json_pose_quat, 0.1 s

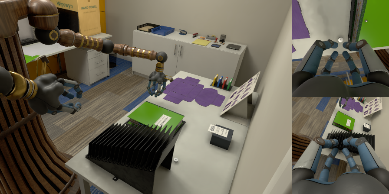R 534 -141 470, 14 78 -61, 86 -40 -31, 28, tips 0 -23 178, 24 1 179, 0 24 179, -23 0 179. L 627 638 101, -3 -17 -98, 55 -82 12, 29, tips 0 24 179, 25 0 179, 0 -24 179, -24 0 178. Base. Camera 988 -653 896, -27 81 -53, 93 35 6
{"right": {"position": [0.534, -0.141, 0.470], "rotation": [0.345, -0.789, -0.426, -0.277], "gripper": 0.028, "thumb": [0.000, -0.023, 0.178], "index": [0.024, 0.001, 0.179], "middle": [0.000, 0.024, 0.179], "ring": [-0.023, 0.000, 0.179]}, "left": {"position": [0.627, 0.638, 0.101], "rotation": [0.077, 0.954, 0.287, -0.041], "gripper": 0.029, "thumb": [0.000, 0.024, 0.179], "index": [0.025, 0.000, 0.179], "middle": [0.000, -0.024, 0.179], "ring": [-0.024, 0.000, 0.178]}, "base": [0.000, 0.000, 0.000]}

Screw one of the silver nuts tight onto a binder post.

{"right": {"position": [0.534, -0.142, 0.469], "middle": [0.000, 0.025, 0.180], "ring": [-0.024, 0.000, 0.179]}, "left": {"position": [0.627, 0.636, 0.094], "rotation": [0.077, 0.954, 0.288, -0.042], "thumb": [0.000, 0.025, 0.178], "index": [0.024, 0.000, 0.179], "middle": [0.000, -0.024, 0.178], "ring": [-0.024, 0.000, 0.179]}}
